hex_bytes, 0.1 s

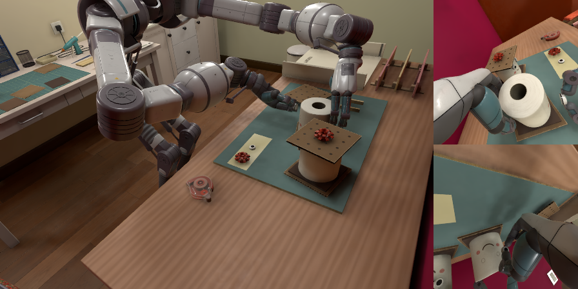R 227 503 827, 73 0 -68, 48 71 52, 5, tips 24 38 134, 27 73 136, 9 56 81. L 331 497 745, 0 100 0, 25 0 97, 66, tips 21 -15 153, 30 -101 155, 6 -101 155. Base. Camera 1396, -6 61 79, 100 9 0

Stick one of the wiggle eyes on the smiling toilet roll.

8117F684E800800800FFF8008008008008008008008008008008008008008008007378008008007F27FD800800800800800800800
